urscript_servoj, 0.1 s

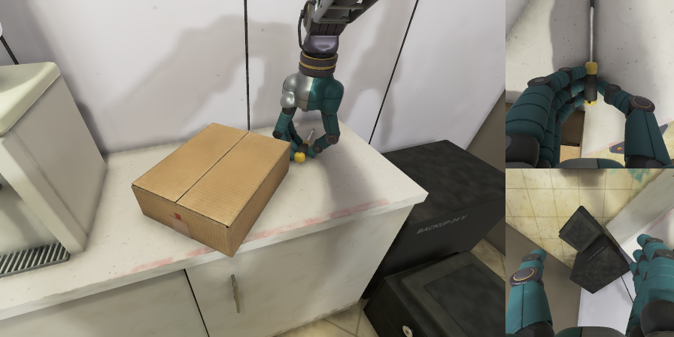R joints -30 52 -12 77 -11 60 -62, 748 82 294, 0 0 -100, 0 100 0, 202, tips 0 -119 232, 37 116 235, 0 116 235, -37 116 235. L joints 23 77 -18 27 -1 62 70, 875 614 30, 8 6 -100, 9 -99 -5, 27, tips 0 30 231, 37 -19 234, 0 -24 234, -37 -20 234. Torso joints 125. Camera 264 452 449, 68 37 -63, 47 -88 -1
servoj([-0.5247, 0.9070, -0.2045, 1.3402, -0.1893, 1.0450, -1.0776]) # right
rq_move(0) # right
set_thumb([0.000, -0.119, 0.232]) # right
set_index([0.037, 0.116, 0.235]) # right
set_middle([0.000, 0.116, 0.235]) # right
set_ring([-0.037, 0.116, 0.235]) # right
servoj([0.4042, 1.3445, -0.3166, 0.4750, -0.0233, 1.0765, 1.2148]) # left
rq_move(221) # left
set_thumb([0.000, 0.030, 0.231]) # left
set_index([0.037, -0.019, 0.234]) # left
set_middle([0.000, -0.024, 0.234]) # left
set_ring([-0.037, -0.020, 0.234]) # left
set_torso([0.125])

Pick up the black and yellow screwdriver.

servoj([-0.5250, 0.9060, -0.2045, 1.3415, -0.1894, 1.0445, -1.0775]) # right
servoj([0.3977, 1.3287, -0.3179, 0.4963, -0.0243, 1.0709, 1.2165]) # left
rq_move(240) # left
set_thumb([0.000, 0.006, 0.222]) # left
set_index([0.037, -0.005, 0.229]) # left
set_middle([0.000, -0.013, 0.230]) # left
set_ring([-0.037, -0.007, 0.229]) # left
